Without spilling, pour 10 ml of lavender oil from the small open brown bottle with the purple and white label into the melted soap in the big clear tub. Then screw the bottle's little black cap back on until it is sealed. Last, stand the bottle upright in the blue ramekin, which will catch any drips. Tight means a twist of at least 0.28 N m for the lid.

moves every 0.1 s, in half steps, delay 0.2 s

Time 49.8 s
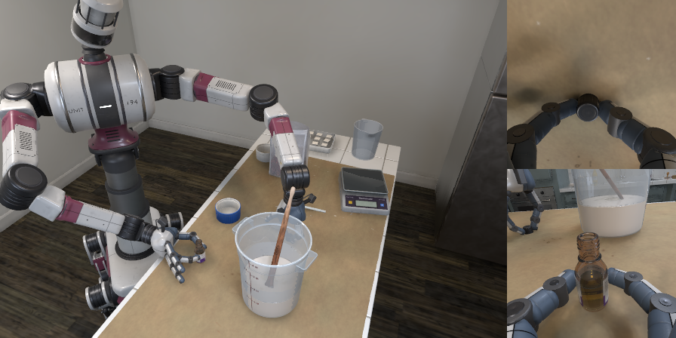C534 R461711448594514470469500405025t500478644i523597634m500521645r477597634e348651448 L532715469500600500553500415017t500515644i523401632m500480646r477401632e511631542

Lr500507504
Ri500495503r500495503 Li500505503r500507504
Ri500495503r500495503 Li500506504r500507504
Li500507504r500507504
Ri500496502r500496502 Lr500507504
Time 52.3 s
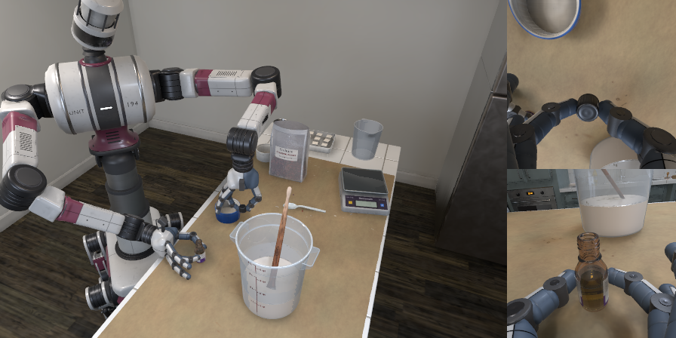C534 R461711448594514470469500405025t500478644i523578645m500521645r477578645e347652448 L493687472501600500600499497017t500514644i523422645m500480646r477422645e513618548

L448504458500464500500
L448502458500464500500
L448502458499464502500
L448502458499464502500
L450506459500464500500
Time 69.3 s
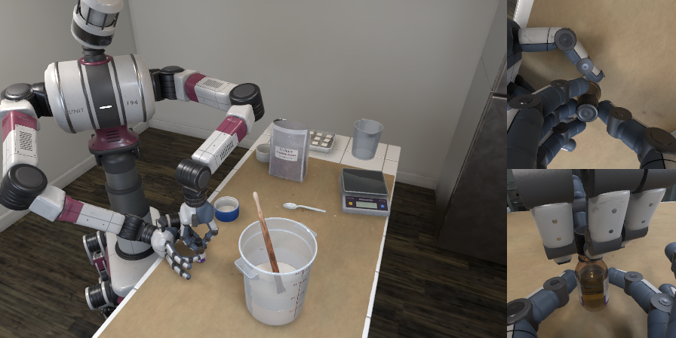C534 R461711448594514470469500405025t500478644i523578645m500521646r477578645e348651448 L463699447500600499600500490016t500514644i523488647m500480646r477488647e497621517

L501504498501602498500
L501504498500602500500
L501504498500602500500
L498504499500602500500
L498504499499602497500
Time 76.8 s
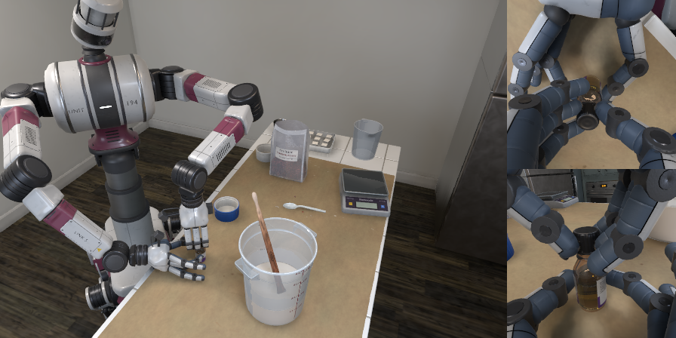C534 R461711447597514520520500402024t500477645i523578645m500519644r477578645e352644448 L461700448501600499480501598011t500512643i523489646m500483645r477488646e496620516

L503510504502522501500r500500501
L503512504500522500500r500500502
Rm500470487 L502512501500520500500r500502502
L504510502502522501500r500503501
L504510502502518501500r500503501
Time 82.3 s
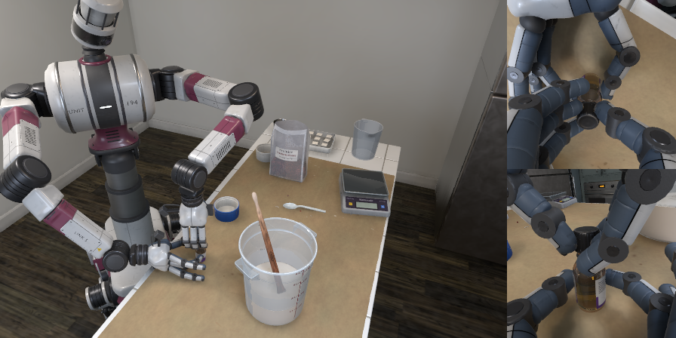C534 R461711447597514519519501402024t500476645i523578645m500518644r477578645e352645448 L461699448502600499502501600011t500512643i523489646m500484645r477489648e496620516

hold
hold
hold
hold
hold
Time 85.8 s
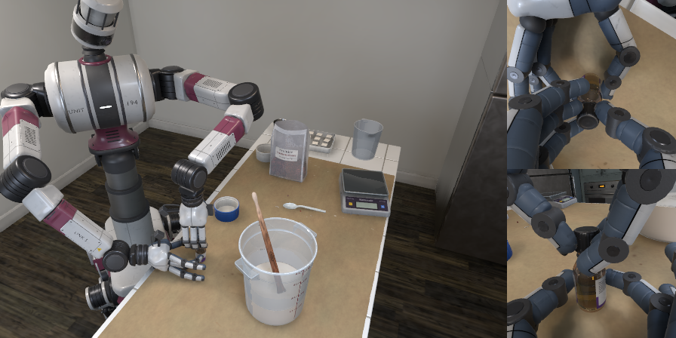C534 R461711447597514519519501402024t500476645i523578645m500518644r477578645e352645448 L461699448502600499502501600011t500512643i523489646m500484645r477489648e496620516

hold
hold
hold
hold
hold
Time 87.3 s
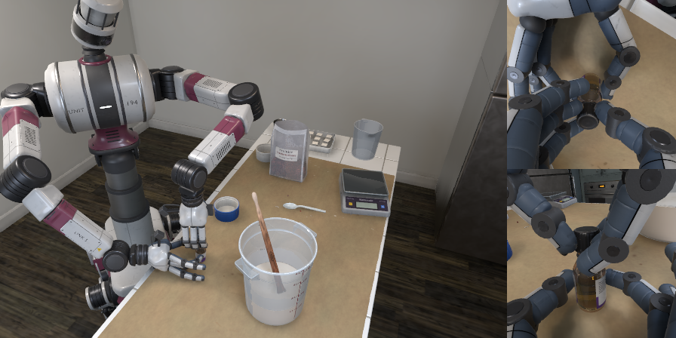C534 R461711447597514519519501402024t500476645i523578645m500518644r477578645e352645448 L461699448502600499502501600011t500512643i523489646m500484645r477489648e496620516

Rt500498500m500502500
Rt500498500m500503500
R500500500t500497500m500504500
Rt500491499i500511494m500512501r500511494
Rt500491499i500514492m500511502r500514492 Lr500499498
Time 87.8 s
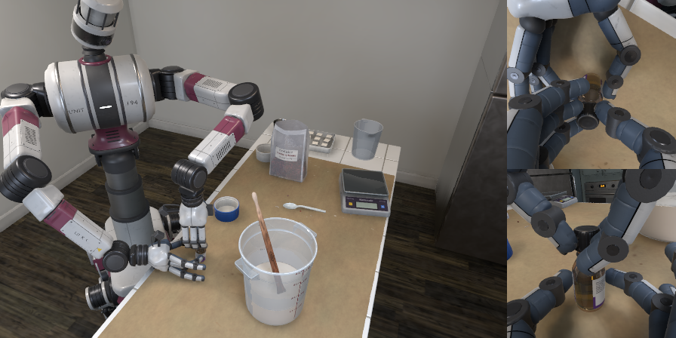C534 R461711447597514520520501402030t500473646i523578645m500521644r477578645e352645448 L461699448502600499503501600010t500512643i523489646m500484645r477488649e496620516

Rt500494499i500518489r500518489 Lr500496499
Ri500515490r500515490 Lr500495499
R498500499i500511492r500511492 L500500500r500497498
R484496496m500501500 L500482500r500501498
R467492493i500504497r500504497 L502460501r500504498
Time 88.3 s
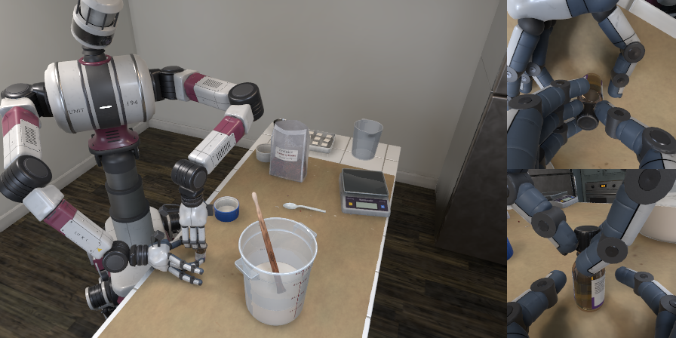C534 R461711447597514520520501402049t500465645i523595635m500532646r477595635e352644448 L461699448501600499503501600010t500512643i523489646m500484645r477486647e497620516

R453490490 L502436505
R444488490 L503426515501496498500
R438484489 L510436544501488494500
R432480490499500502500e444466478 L518452576500480488500
R431474497499500506500e436456479 L521466598501474487500
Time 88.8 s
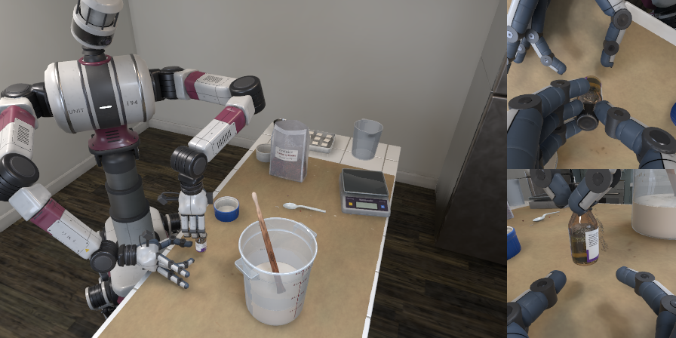C534 R452709445597514520520501402050t500465645i523603629m500533646r477603629e345640444 L462688450502600499502501600010t500512643i523489646m500484645r477486646e498614519

R433466502500498509500e439444482 L523478604501472485500
R435460506499498511500e441440486 L526490606502470488500
R438458509498498512500e446434491 L531498606502470492500
R440458513498498512500 L535506606502468496500
R442456514498498512500 L536514600503468499500
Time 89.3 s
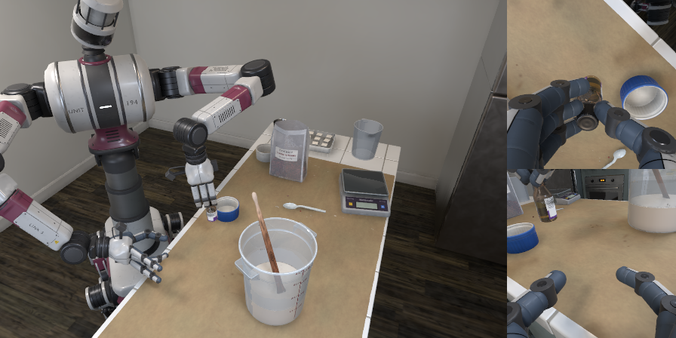C534 R434701444596520519520501402050t500465645i523602629m500533646r477602629e329628439 L467679474513599500480502598010t500512643i523489646m500484645r477486646e507607536

R445460513498498512500 L530532583502474501500
R450464509498498512500 L521546562502482501500
R458470506497500510500 L512552536
R468476505498500508500 L507546517
R482486504 L501530507e501518498
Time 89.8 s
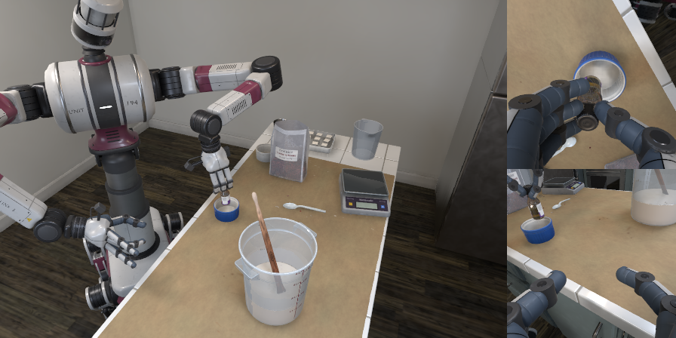C534 R419691448593531519520501402050t500465645i523602629m500533646r477602629e315610440 L476685497513599504457502590010t500512643i523489646m500484645r477486646e514612557

hold
hold
hold
hold
hold
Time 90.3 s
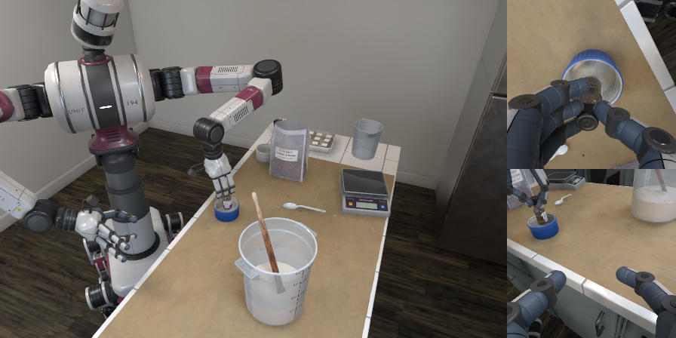C534 R414688448592535519520500402050t500465645i523602629m500533646r477602629e312605441 L476692500513599505456502590010t500512643i523489646m500484645r477486646e515615559

hold
hold
hold
hold
hold
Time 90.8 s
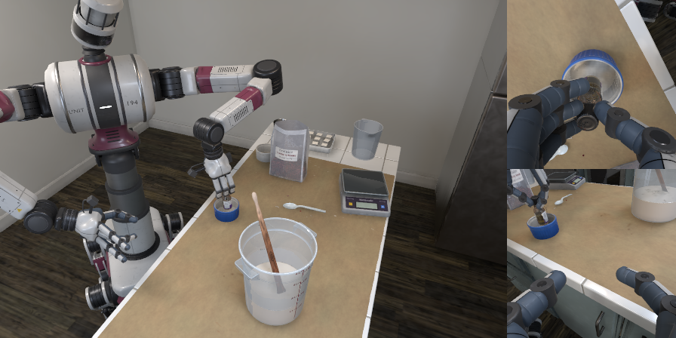C534 R414688448592535519520501402050t500465645i523602629m500533646r477602629e312605441 L476692499513599505456502590010t500512643i523489646m500484645r477486646e515615559

hold
hold
hold
hold
hold
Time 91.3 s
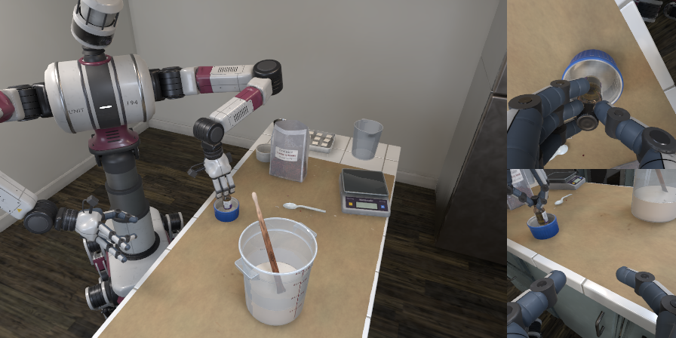C534 R414688448592535519520501402050t500465645i523602629m500533646r477602629e312605441 L476692499513599505456502590010t500512643i523489646m500484645r477486646e515615559

hold
hold
hold
hold
hold
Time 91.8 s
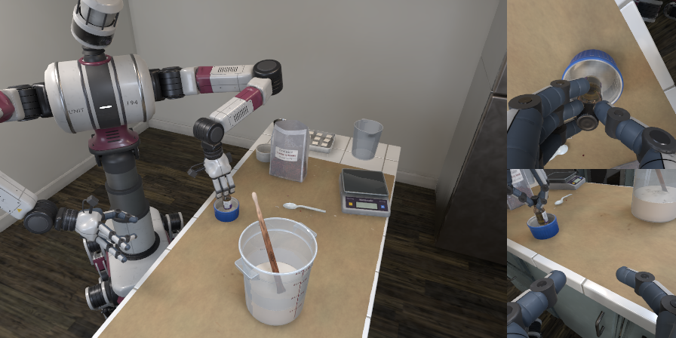C534 R414688448592535519520501402050t500465645i523602629m500533646r477602629e312605441 L476692499513599505456502590010t500512643i523489646m500484645r477486646e515615559

hold
hold
hold
hold
hold
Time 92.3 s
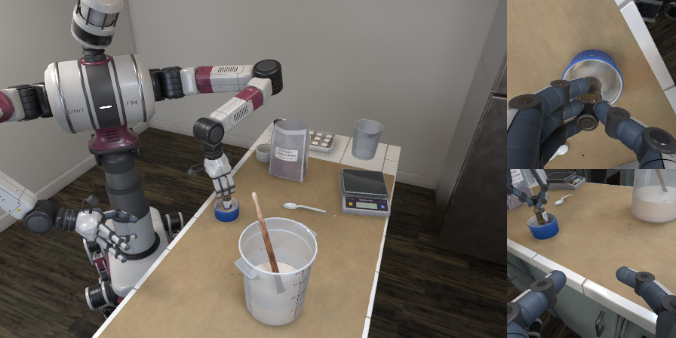C534 R414688448592535519520501402050t500465645i523602629m500533646r477602629e312605441 L476692499513599505456502590010t500512643i523489646m500484645r477486646e515615559

hold
hold
hold
hold
hold
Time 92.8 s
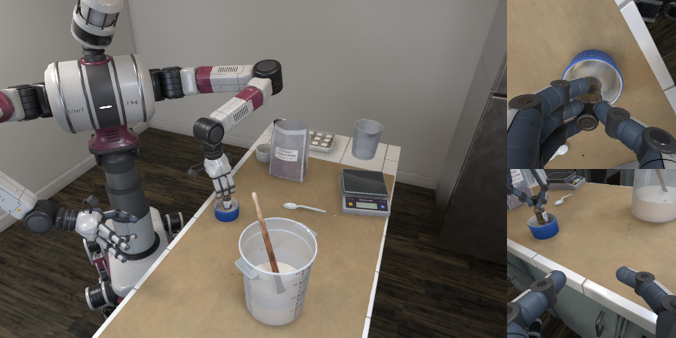C534 R414688448592535519520501402050t500465645i523602629m500533646r477602629e312605441 L476692499513599505456502590010t500512643i523489646m500484645r477486646e515615559

hold
hold
hold
hold
hold
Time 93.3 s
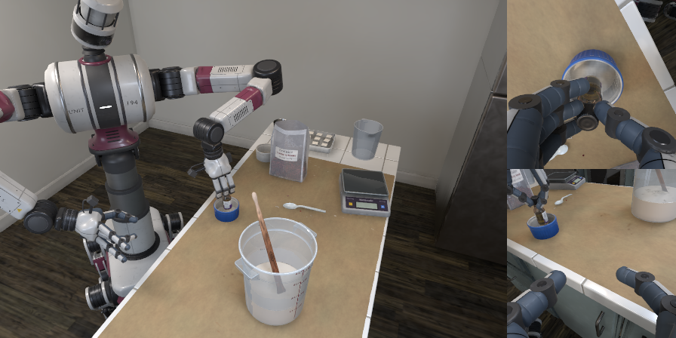C534 R414688448592535519520501402050t500465645i523602629m500533646r477602629e312605441 L476692499513599505456502590010t500512643i523489646m500484645r477486646e515615559

hold
hold
hold
hold
hold
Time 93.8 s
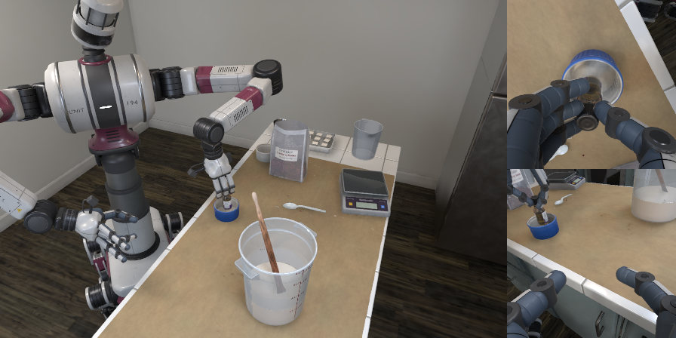C534 R414688448592535519520501402050t500465645i523602629m500533646r477602629e312605441 L476692499513599505456502590010t500512643i523489646m500484645r477486646e515615559

hold
hold
hold
hold
hold
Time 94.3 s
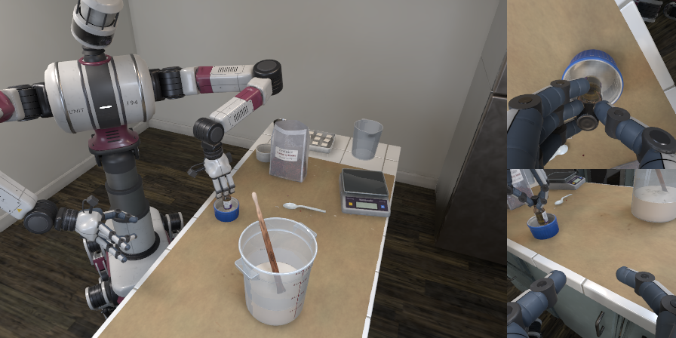C534 R414688448592535519520501402050t500465645i523602629m500533646r477602629e312605441 L476692499513599505456502590010t500512643i523489646m500484645r477486646e515615559

hold
hold
hold
hold
hold
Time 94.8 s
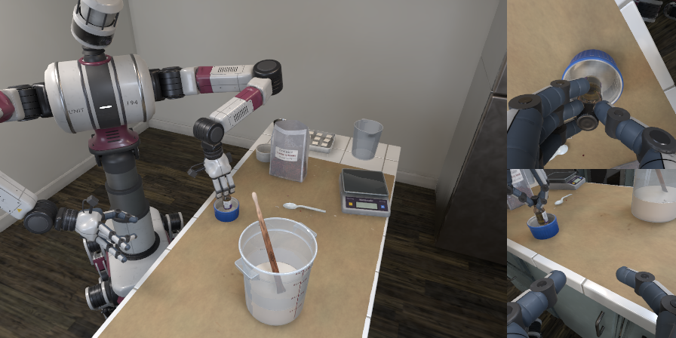C534 R414688448592535519520501402050t500465645i523602629m500533646r477602629e312605441 L476692499513599505456502590010t500512643i523489646m500484645r477486646e515615559

hold
hold
hold
hold
hold
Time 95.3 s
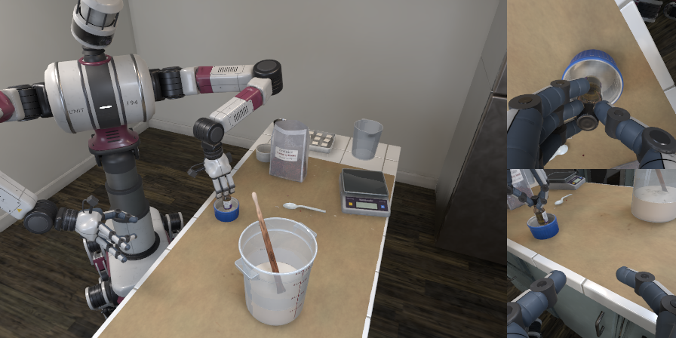C534 R414688448592535519520501402050t500465645i523602629m500533646r477602629e312605441 L476692499513599505456502590010t500512643i523489646m500484645r477486646e515615559

hold
hold
hold
hold
hold
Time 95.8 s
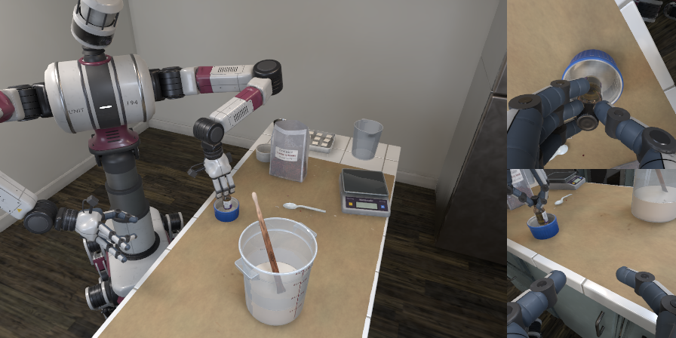C534 R414688448592535519520501402050t500465645i523602629m500533646r477602629e312605441 L476692499513599505456502590010t500512643i523489646m500484645r477486646e515615559

hold
L500504500
L500508500
L500512500
L500512500
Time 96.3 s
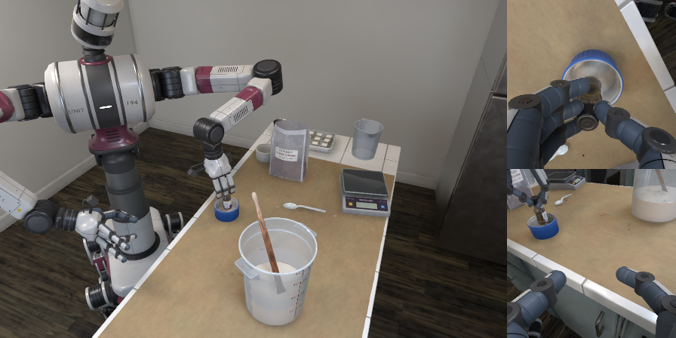C534 R414688448592535519520501402050t500465645i523602629m500533646r477602629e312605441 L476692499513599505456502590010t500512643i523489646m500484645r477486646e515615559

L500512500
L500510500
L500510500
L500512500
L500510500
